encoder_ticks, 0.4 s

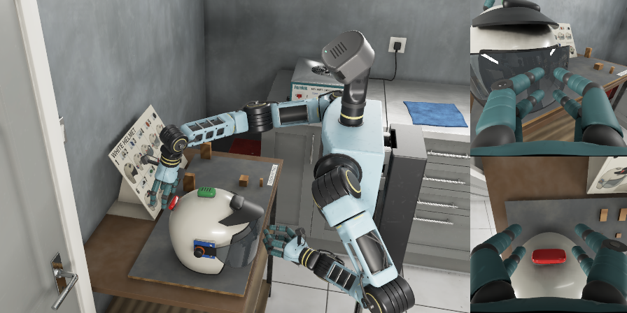R joints 79 -3 -75 50 -118 86 -39, 604 20 228, 22 0 -98, -2 -100 0, 72, tips 19 -44 131, 19 44 131, -19 44 131, -19 -44 131. L joints -42 32 -45 116 -141 -36 -135, 253 27 136, 86 -51 0, -51 -86 0, 12, tips 19 14 131, 19 -14 131, -19 -14 131, -19 14 131. Torso joints 831. Base. Camera 99 1280 1189, 18 -84 -52, -98 -21 1
2943,2018,1189,2612,702,3023,1608,72,19,-44,131,19,44,131,-19,44,131,-19,-44,131,1568,2412,1540,3362,439,1644,512,12,19,14,131,19,-14,131,-19,-14,131,-19,14,131,831,0,0,2048

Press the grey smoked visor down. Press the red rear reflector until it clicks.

2949,2013,1190,2599,701,3015,1593,72,19,-45,131,19,44,131,-19,44,131,-19,-44,131,1568,2412,1540,3362,439,1644,512,12,19,14,131,19,-14,131,-19,-14,131,-19,14,131,831,0,0,2048
